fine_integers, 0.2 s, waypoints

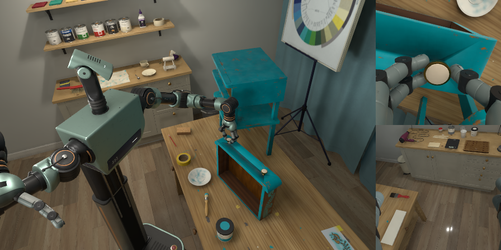R 364 -517 861, 77 -39 -50, -47 -88 -4, 126, tips 0 -75 146, 12 74 147, -12 74 147. L 428 468 335, -1 -1 -100, -93 36 0, 22, tips 0 21 145, 12 -19 146, -12 -19 146. Camera 809 -562 1324, -41 67 -62, 88 47 -9
36444,-51680,86094,24693,-6469,14435,12610,0,-7491,14558,1151,7368,14672,-1152,7367,14672,42849,46839,33542,17748,-25815,42,2247,0,2075,14522,1151,-1854,14595,-1152,-1909,14603

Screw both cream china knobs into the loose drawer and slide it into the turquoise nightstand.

36494,-51695,86073,24688,-6470,14448,12610,0,-7487,14560,1152,7360,14675,-1151,7360,14675,42945,46747,33647,4718,-31030,62,750,0,1273,14223,1151,-1454,14495,-1152,-1307,14405
